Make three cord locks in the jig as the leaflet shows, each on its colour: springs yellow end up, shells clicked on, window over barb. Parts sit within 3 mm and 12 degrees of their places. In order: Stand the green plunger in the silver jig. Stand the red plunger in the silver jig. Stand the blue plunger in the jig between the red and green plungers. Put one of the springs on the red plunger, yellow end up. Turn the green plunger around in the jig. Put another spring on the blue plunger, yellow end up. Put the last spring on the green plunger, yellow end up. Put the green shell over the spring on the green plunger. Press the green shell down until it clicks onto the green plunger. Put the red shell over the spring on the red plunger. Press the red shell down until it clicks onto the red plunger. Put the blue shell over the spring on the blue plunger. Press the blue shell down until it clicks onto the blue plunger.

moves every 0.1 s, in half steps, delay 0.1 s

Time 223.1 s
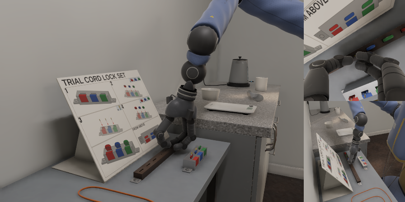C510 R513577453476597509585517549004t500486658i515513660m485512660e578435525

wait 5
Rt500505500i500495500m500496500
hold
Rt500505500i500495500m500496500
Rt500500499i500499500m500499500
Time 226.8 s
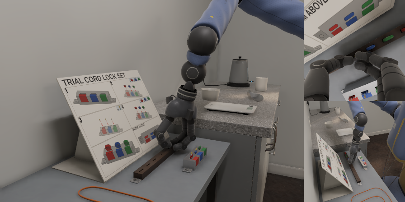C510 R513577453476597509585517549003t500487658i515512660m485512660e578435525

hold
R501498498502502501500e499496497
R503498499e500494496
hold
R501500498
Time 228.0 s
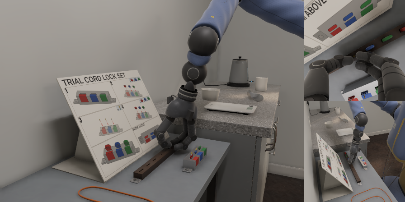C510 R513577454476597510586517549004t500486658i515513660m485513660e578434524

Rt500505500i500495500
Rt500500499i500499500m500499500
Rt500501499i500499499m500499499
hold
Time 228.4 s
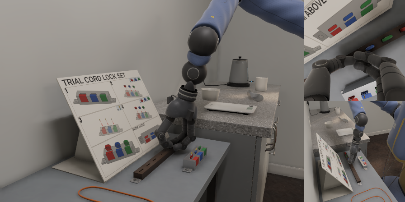C510 R513577454476597510586517549000t500490658i515508660m485508660e578434524

hold
hold
Rt500498501i500502501m500502501
Rt500495501i500505501m500504501
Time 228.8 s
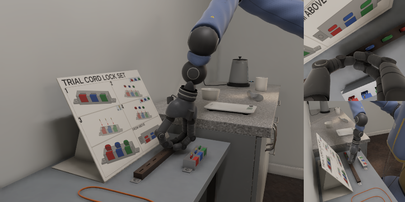C510 R513577454476597510586517549000t500491658i515507659m485508659e578434524

Ri500505501m500505501
hold
Rt500498500i500502500
hold
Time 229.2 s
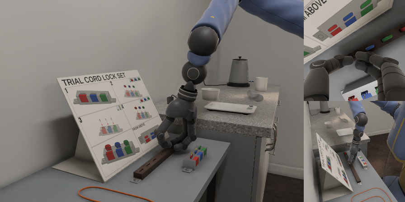C510 R513577454476597510586517549004t500486659i515512660m485513660e578434524

R499496497497498501500
hold
hold
R500500496
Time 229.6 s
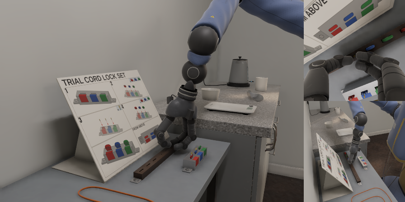C510 R513577454475597508585518549005t500485659i515513660m485513660e579434525

hold
hold
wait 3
Rt500505500i500495500m500495500
hold
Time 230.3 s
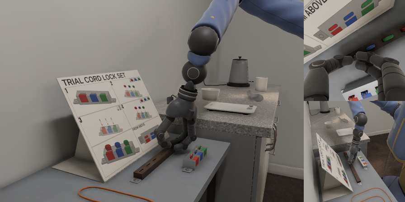C510 R513577454475597508585518549005t500485659i515513660m485513660e579434525

Rt500505500i500495500m500495500
Rt500501499i500499499m500499499
Rt500501499i500499499m500499499
Rt500501499m500499499
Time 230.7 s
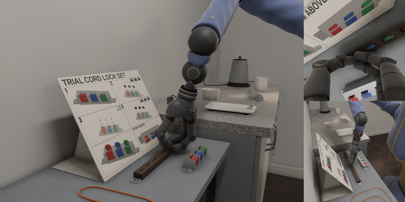C510 R513577454475597508585518549000t500490659i515508660m485508660e579434525

hold
hold
R501492498
R501482498
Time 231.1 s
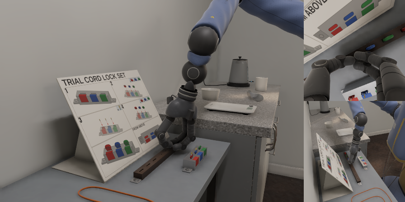C510 R513577454475597508585518549000t500490658i515509660m485507659e579434525

R508468495
R518460492
R541464485
R564474478
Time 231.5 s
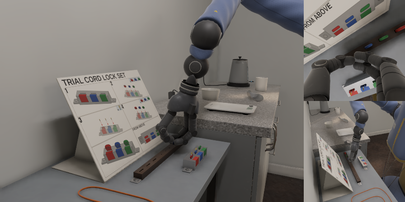C510 R515571453475597508585518549000t500490658i515509660m485507659e582431525

R575486475e516476496
R575496475501502498500
R564502478
R551508481
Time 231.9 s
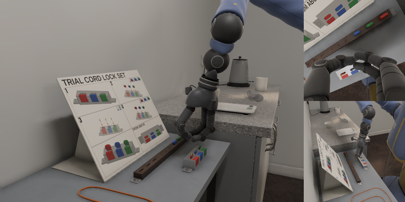C510 R530568449475596509585518549000t500490658i515509660m485507659e585425524

R529510490
R513512494
hold
R502502497
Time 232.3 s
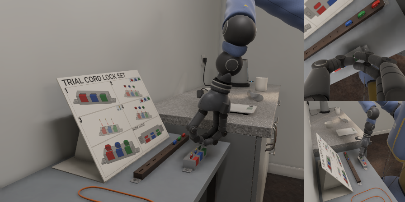C510 R537570446475596509586517549000t500490658i515509660m485507659e584425523

hold
hold
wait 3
R499500497
R499502497
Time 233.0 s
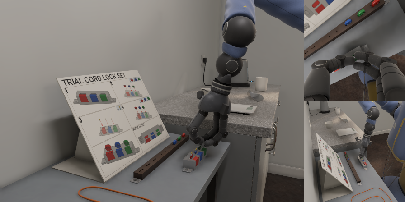C510 R537571446476597509586517549000t500490658i515509660m485507659e584426523

R499504497
hold
R500502496
hold
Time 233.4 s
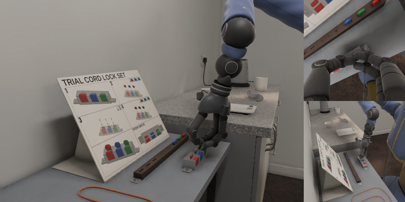C510 R537572446476597509586517549000t500490658i515509660m485507659e583426523

R501500498
hold
hold
Rt500499500i500501500m500501500
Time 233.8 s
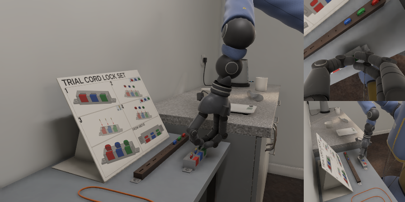C510 R537572446476597509586517549000t500490658i515509660m485507659e583427523

Rt500497500i500503500m500503500
Rt500496500i500504500m500504500
Rt500495500i500505500m500506500
hold
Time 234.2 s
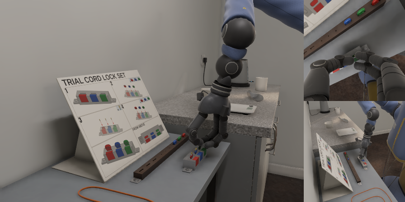C510 R537572446476597509586517549001t500487658i515511660m485510659e583427523

hold
Rm500502501
Rm500501501
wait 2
R500492496
R502486497501502498500
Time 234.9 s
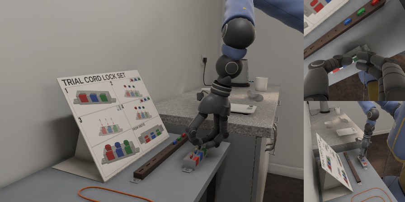C510 R537572446476597509586517549008t500484658i515514660m485515660e583427523

R502484497498518492500e506490497
R505490496493534484500e503498499
R505494496490544478500e498508503
R504494498491550476500
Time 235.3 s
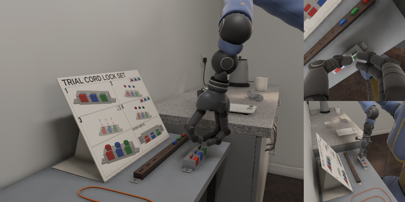C510 R538570446485598509594511533008t500484658i515514660m485515660e584425522

R504494498489552475500
R505496496489552475500
R505496499491552476500
R506496497491550476500
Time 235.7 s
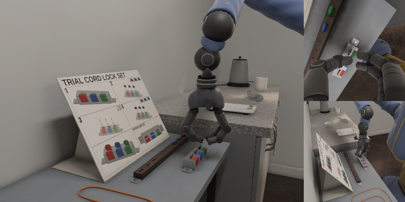C510 R540569446505600503600495494008t500484658i515514660m485515660e583429525

R505496496489550475500e503538534
R504498498490546478500
R504502498493534484500
R504506498496520491500
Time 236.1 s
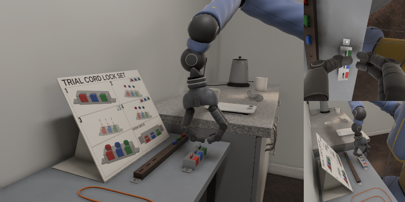C510 R541568445521597491590477462008t500484658i515514660m485515660e584437532

R502508497
R502508497
R502506497500500500500
hold
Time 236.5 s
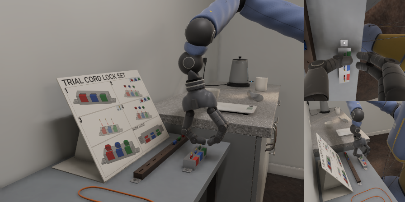C510 R542570445523597489586474457008t500484658i515514660m485515660e583441535

Rt500499501
R499498497
hold
hold
